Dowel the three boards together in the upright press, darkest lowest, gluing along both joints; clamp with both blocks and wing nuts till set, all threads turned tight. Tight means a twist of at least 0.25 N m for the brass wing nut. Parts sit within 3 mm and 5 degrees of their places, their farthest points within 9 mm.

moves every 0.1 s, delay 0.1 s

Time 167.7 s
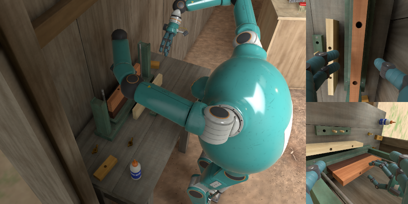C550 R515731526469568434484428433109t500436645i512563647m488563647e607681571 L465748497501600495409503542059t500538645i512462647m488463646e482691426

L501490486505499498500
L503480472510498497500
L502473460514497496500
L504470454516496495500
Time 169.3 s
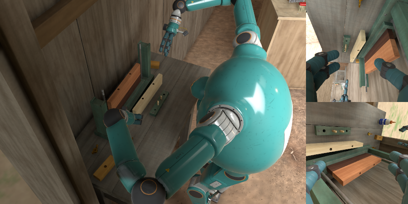C550 R515731526469568434484428433109t500436645i512563647m488563647e607681571 L475739430515575565403497525059t500539645i512462647m488463646e500688321

L507518459510498496500
L507518459510498497500
L507518458510498497500
L506520456511498497500
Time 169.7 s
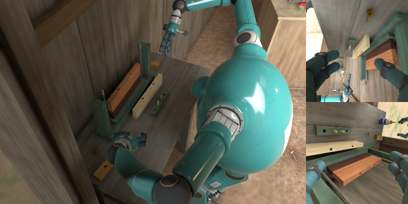C550 R515731526469568434484428433109t500436645i512563647m488563647e607681571 L479748409516561577402499521059t500539645i512462647m488463646e513671317

L505523454511498498500
L501529453510498498500
L498532458507499498500
L497532466504500499500
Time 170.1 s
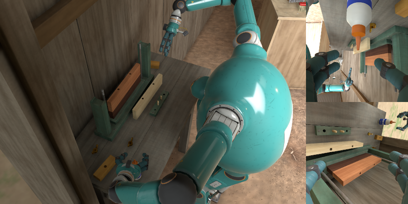C550 R515731526469568434484428433109t500436645i512563647m488563647e607681571 L481758389515548586401500517059t500539645i512462647m488463646e514671316

L496526475503500500500
L498515487
L499505496
hold
